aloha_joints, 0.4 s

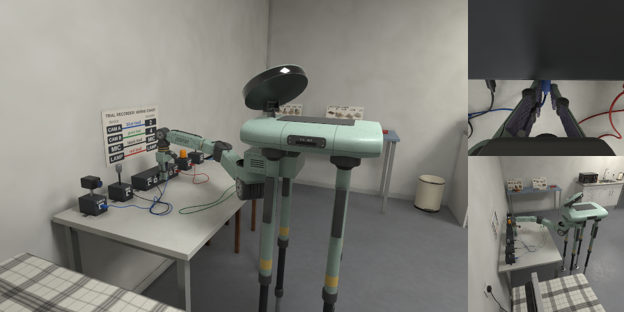R joints 50 100 -83 60 96 -102 11, 830 -216 55, -1 0 -100, 1 -100 0, 15. Torso joints 545. Base. Camera -160 1100 598, 38 -89 -25, -92 -40 2
[0.873, 1.745, -1.451, 1.043, 1.669, -1.773, 0.184, 0.12, 0.545, 0.000, 0.000, 0.000]

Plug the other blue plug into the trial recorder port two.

[0.852, 1.741, -1.449, 1.010, 1.653, -1.750, 0.170, 0.06, 0.545, 0.000, 0.000, 0.000]
